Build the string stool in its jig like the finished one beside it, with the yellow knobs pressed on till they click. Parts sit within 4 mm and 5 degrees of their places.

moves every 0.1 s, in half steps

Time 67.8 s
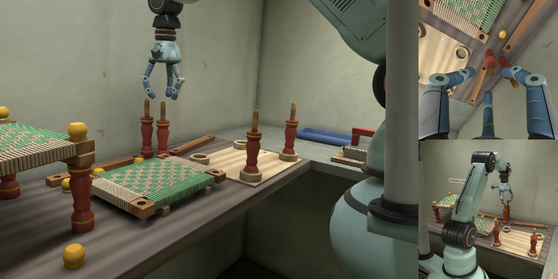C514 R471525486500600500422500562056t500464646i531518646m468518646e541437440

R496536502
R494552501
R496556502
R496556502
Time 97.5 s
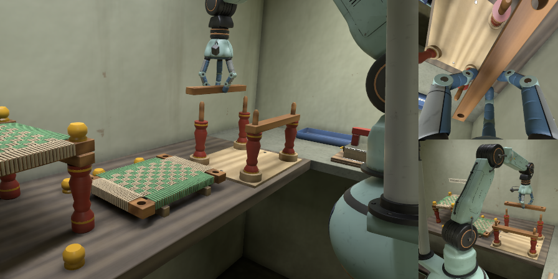C514 R510520510501600500422500562035t500470647i519514645m481514645e559428445

hold
R507502495
R515504489500500498500
R522506484498500496500
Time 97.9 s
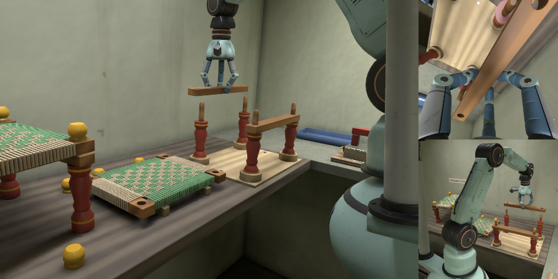C514 R512521509501600500422501562035t500470647i519514645m481514645e560427444

R526512481
R520516486498500498500
R509520493i496495498m504495498
R502524498
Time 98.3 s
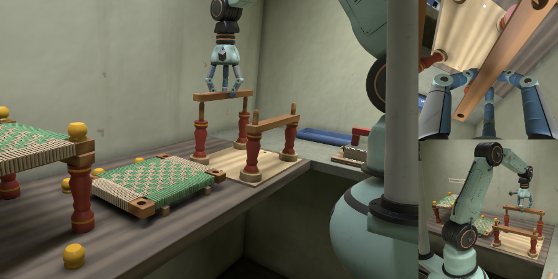C514 R515525506503600499422503562035t500470647i519514645m481514645e561426443

R500524500
R500528500
R500534500
R500542500
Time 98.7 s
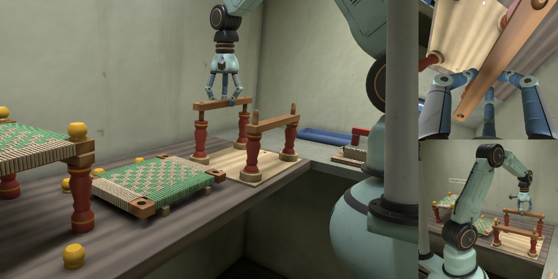C514 R515532506503600499422503562035t500470647i518514645m482514645e560428445

R500542500
R500534500
R500524500t500507498i497496499m502496499
R500514500t500502499i499499499m501499499
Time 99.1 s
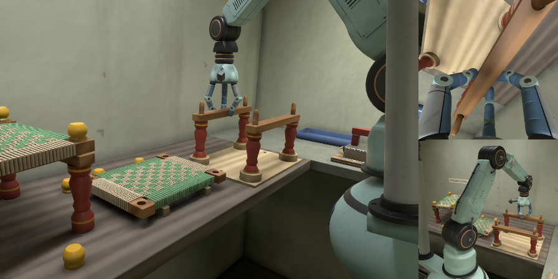C514 R515539506503600499422503562035t500470647i518514645m481514645e558430447

R500506500t500499500i501501500m499501500
R500502500t500497500i503501500m497502500
Rt500495500i505502500m495502500
Rt500491500i512505501m488505501
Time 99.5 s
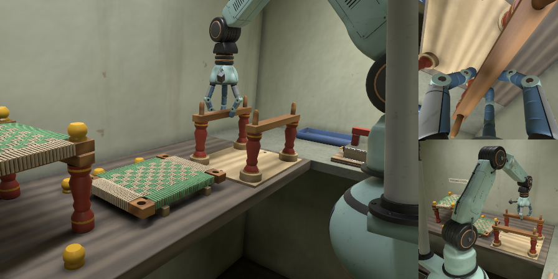C514 R515539506503600499422503562043t500466647i522516645m478516645e558430447

Rt500495500i511504502m489503502
hold
R500498500i504501501m496501501
R500490500i502500500
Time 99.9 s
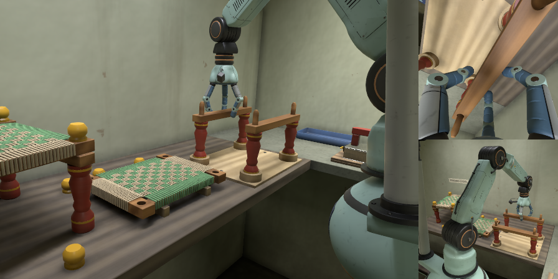C514 R515539506503600499422503562059t500462647i531519646m468519647e558430447

R500480500
R500468500i501500500m499500500
R500458500
R500462500
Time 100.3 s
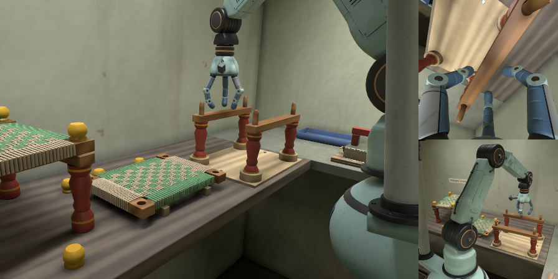C514 R515531506503600499422503562060t500462647i532519646m468519647e559428445

R500474500
R500488500
hold
hold
B499500500
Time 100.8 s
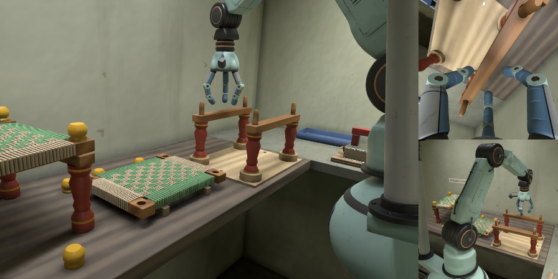C514 R515529506503600499422503562060t500462647i532519646m468519647e560427444

B492500500
B480499500
B467498500
B454498500
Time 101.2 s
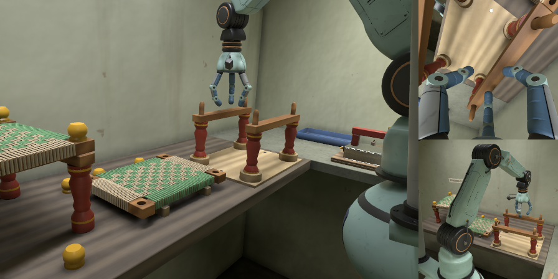C514 R522529499503600499422503562060t500462647i532519646m468519647e566427439

B445497500
B439497501
B438497501
B440497500
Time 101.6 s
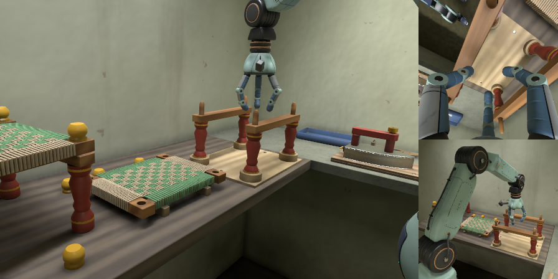C514 R542529481503600499422503562060t500462647i532519646m468519647e584427421

B447498500
B455498500
B466498500
B478499500
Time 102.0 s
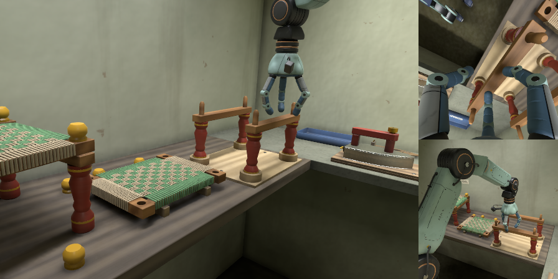C514 R554529469503600499422503562060t500462647i532519646m468519647e599427407

hold
hold
hold
hold
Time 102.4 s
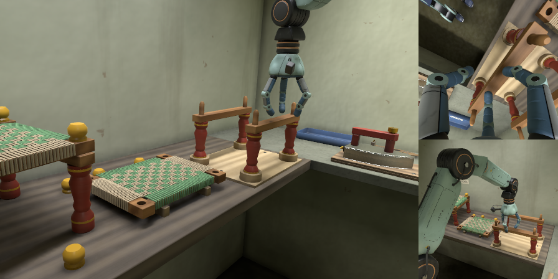C514 R555529468503600499422503562060t500462647i532519646m468519647e600427406

hold
hold
hold
hold
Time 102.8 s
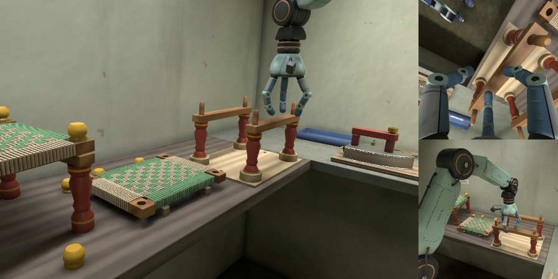C514 R555529468503600499422503562060t500462647i532519646m468519647e600427406

hold
R496492496504500504500t500501500i500499500m501499500
R489482491509500511500t500505499i495497499m505497499
R480468484514502520500t500503500i498498500m502499500
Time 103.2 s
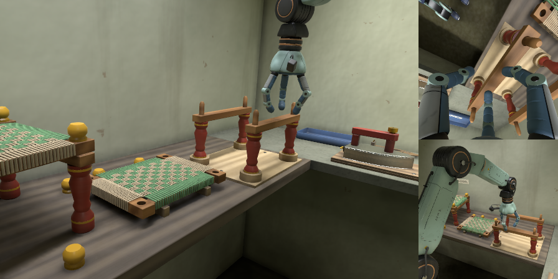C514 R553526466497600503422496562055t500464646i530518646m470518646e602425404

R474462477518502524500t500504499i496498499m504497499
R469460473521502528500t500500501i501500500m499500500
R465462472521504530500
R463468472521504530500i501501501
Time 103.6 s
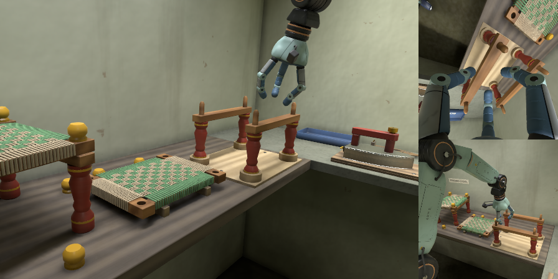C514 R547519462479596517426473562053t500465647i530517646m470517646e609417392

R459474470521502530500
R457478467519504530500t500500499
R453484467519504530500
R445492464519504532500
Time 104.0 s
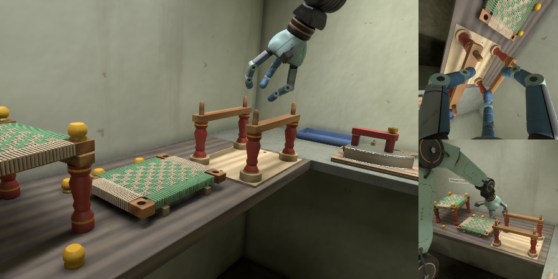C514 R537514455459586532437449558054t500465646i530518647m470517646e614413383

R442502462519504532500
R434516455519504532500
R427530448517504530500
R423544444516504524500
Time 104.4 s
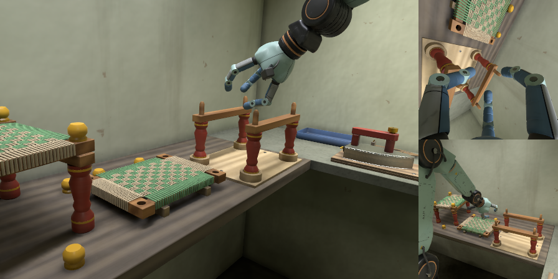C514 R521518445442567545455427551054t500465646i530518647m470517646e611414382

R428556440514502520500
R434566439512500515500
R442568438511498511500
R450572437511498507500
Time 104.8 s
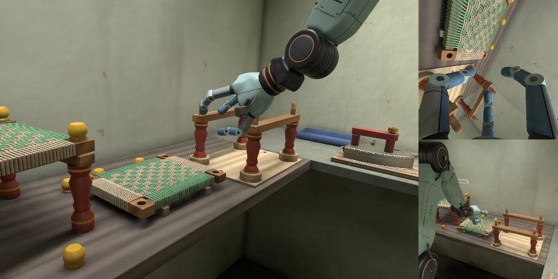C514 R507531432436557551462418544054t500465646i530518647m470517646e595421385

R458574437512496503500
R464576436510494501500
R469578432510494501500
R476570439510496501500
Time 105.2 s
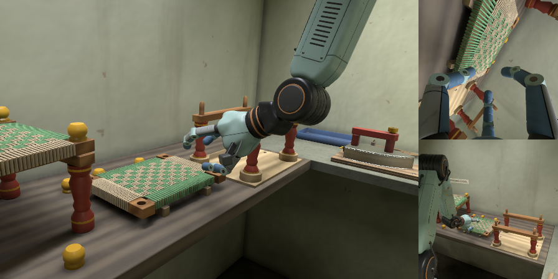C514 R501546419434552553462415536054t500465646i530518647m470517646e576432384

R485554450508496501500
R492538465504496500500
R494526477502496500500
R497514488
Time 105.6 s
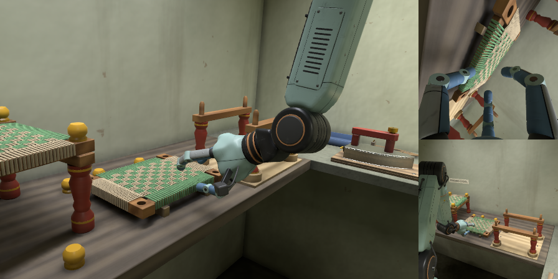C514 R498555411432550554461413532054t500465646i530518647m470517646e567440380

R499508492
hold
hold
hold
R498510504
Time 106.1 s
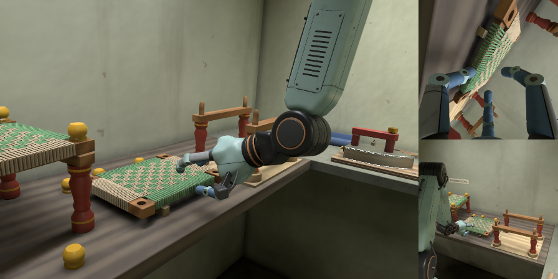C514 R498556410432550554461413532054t500465646i530518647m470517646e567441380

R495524508
R491540513502500498500
R486548517
R482540520500500500500
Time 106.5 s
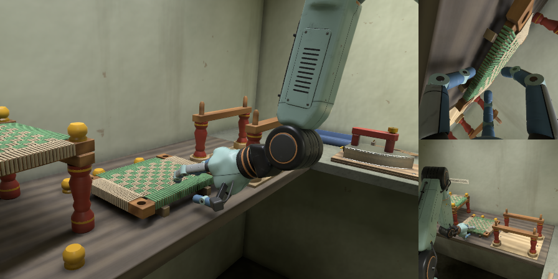C514 R497562412432550554461413531054t500465646i530518647m470517646e562448382

R480524522
R475510524
R474502521
R482496514504500504500
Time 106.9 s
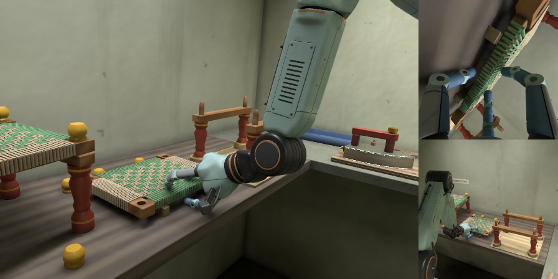C514 R492567417432550554461413531054t500466646i530518647m470517646e560452385

R491492509509500511500t500499501
R500484502516500520500
R505478494521500526500
R507476493523500531500
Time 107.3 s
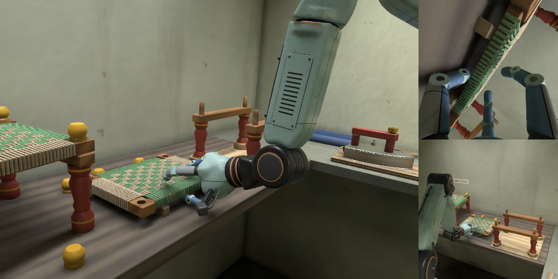C514 R490563418427535558473406522055t500463647i530518647m470517646e557456384

R507476493523500529500t500502499i495497500m505498500
R509480493520500524500i490494500m510495500
R507486495516500520500i490494500m510495500
R504490498509500511500t500501500i489493500m510494501
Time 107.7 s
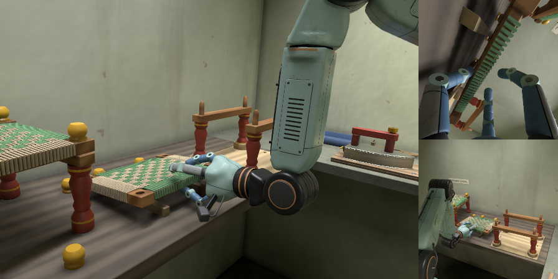C514 R492558417422513562490401508044t500463647i523513647m477514646e552464384

R500494500t500504499i498498499m501499499
R500496500t500511497i492495495m507496496
R500496500t500520494i485491490m515491490
R500496500t500523492i480488486m520488487
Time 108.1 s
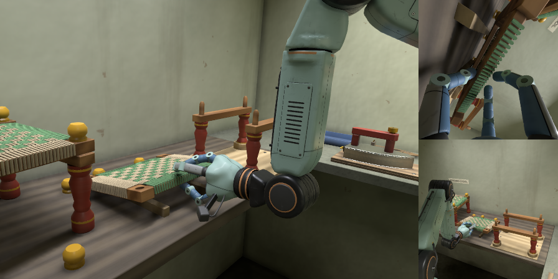C514 R492557417422510562492401507025t500470645i513507643m486508643e552464384

Rt500516493i485492490m515491490
Rt500520492i489490493m510491494
Rt500519493i489491493m510491494
R500498500
Rm511491493
R500498500
hold
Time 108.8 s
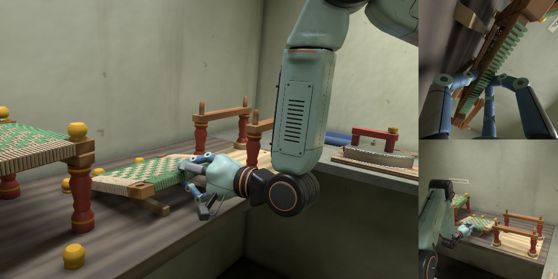C514 R492557417422511562492401507014t500473645i506507640m494507640e553464383

R500498500
hold
R500498500
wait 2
R500488500504500504500
R500474500507500507500
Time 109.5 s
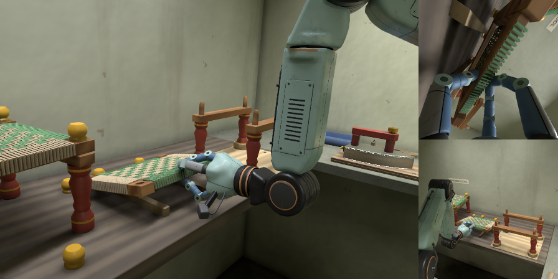C514 R492555417422509562493400505015t500473645i506507641m494507641e553463383

R500452500511500513500
R500430500514500518500
R500410500514500518500
R500396500512500515500
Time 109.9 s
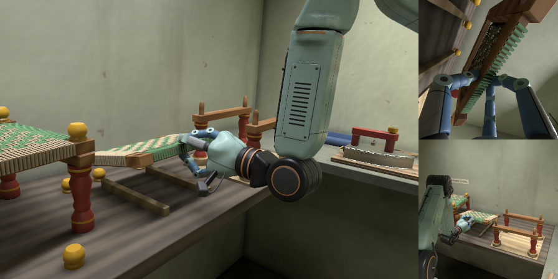C514 R492542417422497562502400498016t500473645i506508641m494508642e556457383

R504390502
R507394507504500504500
R522404518504500504500
R539418534
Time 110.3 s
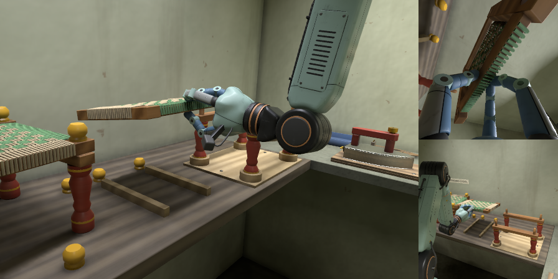C514 R494519418422492562506400495016t500473645i506508641m494509642e568440382

R557442554505502507500
R570460565
R573474570505500507500
R577476572505500509500
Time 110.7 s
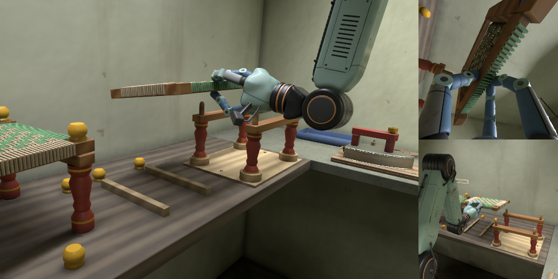C514 R510509434422488562509401493016t500473645i506509642m494509642e579432390

R577478572505500509500
R579478572507500507500
R579478572507502507500
R575480570505502507500
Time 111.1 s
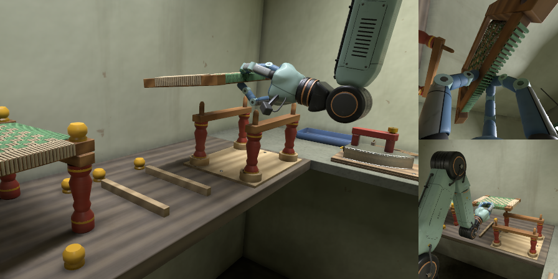C514 R524505447423484561513401490016t500473644i506509642m494509642e589430399

R577476572505500507500
R579478572505500507500
R579482572505502507500
R575488570505502507500
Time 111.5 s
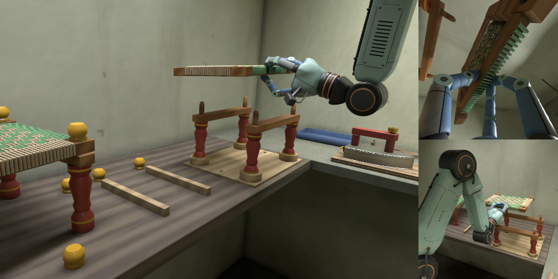C514 R543500465423479561517402487016t500473644i506509642m494509642e600429408

R566506563505502507500
R555528552505500507500
R539548536
R522556520
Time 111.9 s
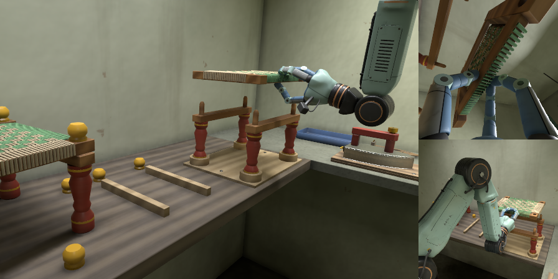C514 R554507475424476560519403485016t500473644i506509642m494509642e604435420

R509552509502502502500
R504540502
R500526500
R500516500502500502500
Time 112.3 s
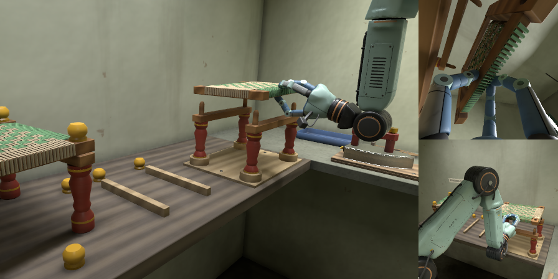C514 R554515476424475561519403485016t500473644i506509642m494509642e602444427

R500508500
R500504500
hold
R500500500502500502500
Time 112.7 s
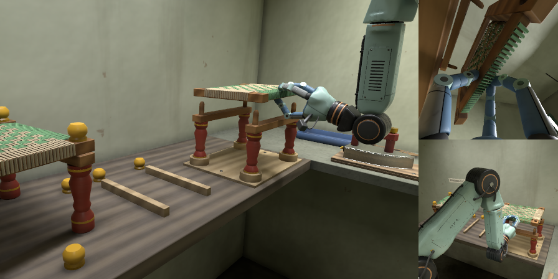C514 R554517476424475561519403485016t500473644i506509642m494509642e602445428

R500498500
hold
R500500500
R498508500
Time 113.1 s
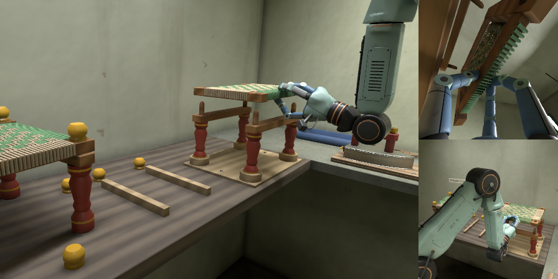C514 R554517476424475561520403484016t500473644i506509642m494509642e602446428

R498518500500500504500
R498522502
R500520502500502502500
R500516500498502500500
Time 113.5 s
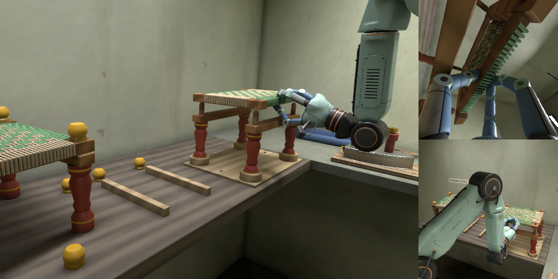C514 R554522476425476561520403486016t500473644i506509642m494509642e600450431

R498514500498500498500
R498508502495500493500
R498504502491500489500i488489490m511490490
R500500500493500493500t500512496i495494495m504494495
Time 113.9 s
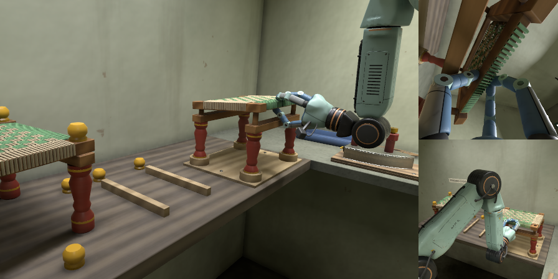C514 R554524476424484562513401491016t500473644i506509642m494509642e600447430

R500500500t500502500i509502502m490502502
Rt500495502i520508505m481508505
Rt500495502i522509505m479508505
Rt500495501i518506503m483506503
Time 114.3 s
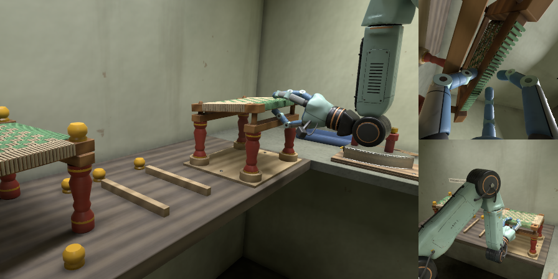C514 R554524476424484563514401492043t500468647i524516646m476516646e601447429

Ri508502501m493502501
Ri502499500m498500500
Rt500499500i499499500
hold
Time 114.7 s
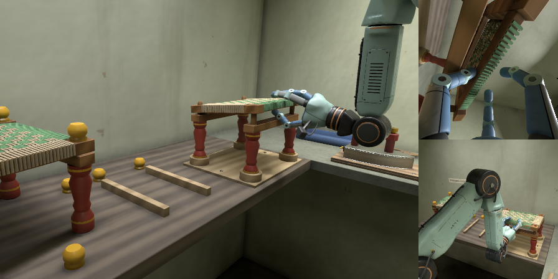C514 R554524476424484563514401492050t500467647i528516646m472517646e601447429

hold
Rt500501500
R500498500498500496500
R504496498495498489500
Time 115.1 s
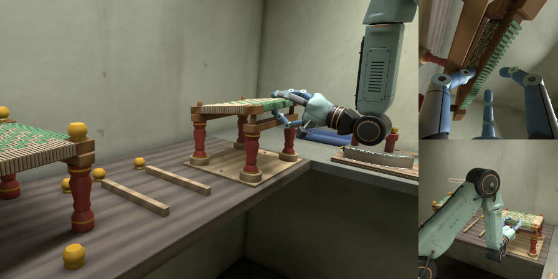C514 R554524476423487563511401493050t500466647i528516646m472517646e601446428

R504494496492498483500
R502496498484498478500t500503499
R500500500481500474500t500505499
R498504502479500472500t500506498
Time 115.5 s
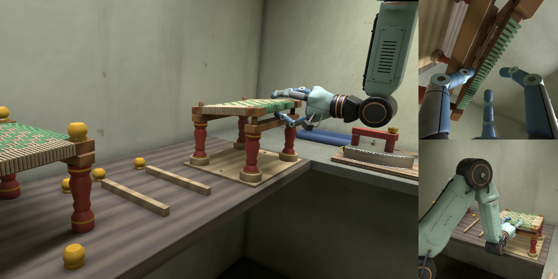C514 R554524476422504562497400503051t500464647i528516646m472517646e605436421

R498506504477500471500
R498506504477500473500t500506498
R498506502479500474500t500505499
R496506502479500472500
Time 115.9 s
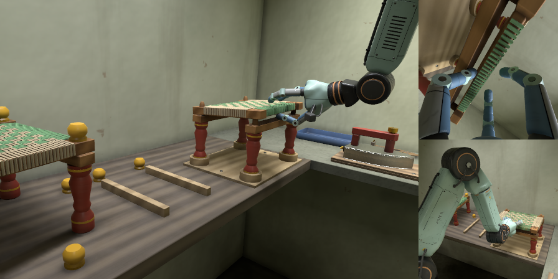C514 R553526476425529559477404518048t500468646i528516646m472517646e609426410

R502506500482500478500
R511504493489500487500
R513504489
R511504491
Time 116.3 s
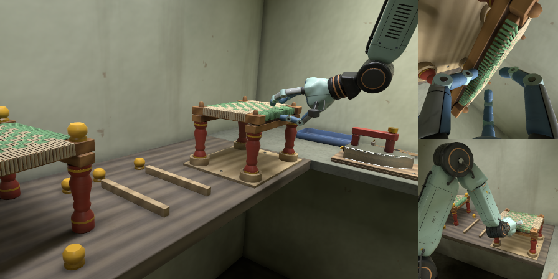C514 R555528475429542556467409526047t500470646i528516646m472516646e611422405

R511506491t500499500
R513506489t500498501
R520502484t500497501
R529500477
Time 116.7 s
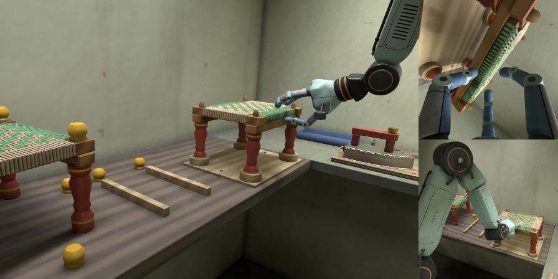C514 R558529473429542556467409526048t500469647i528516646m472517646e612422405

R531500475
R524500480
R513498487
R507500495
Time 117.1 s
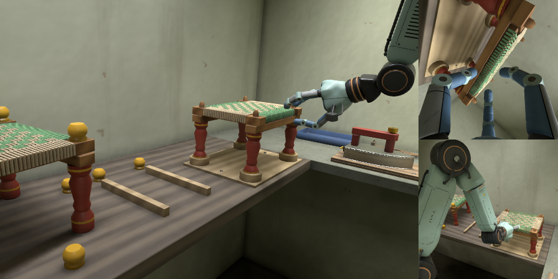C514 R563528468429542556467409526048t500468647i528516646m472517646e614421403

hold
hold
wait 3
R500502500
hold
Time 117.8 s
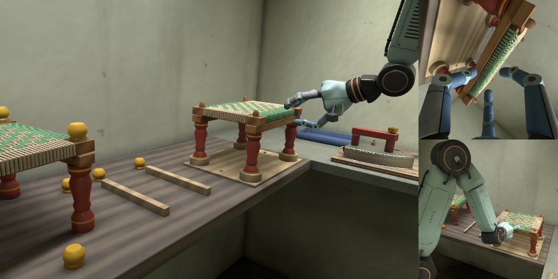C514 R563529469429542556467409526048t500468647i528516646m472517646e614421403

hold
hold
R492494497t500503499i497499499m503498499
R483486490498498498500t500507498i492496498m508495498
R468476481498498496500t500501500i499500500m501499500
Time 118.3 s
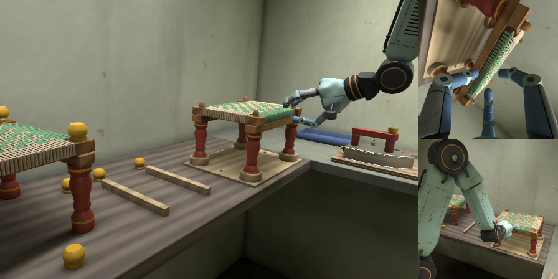C514 R562528468429543555466410527043t500471646i525515646m475515646e614420401

R455466469497496494500t500498501
R440460458495494493500
R429454448491494491500
R426456440489494491500
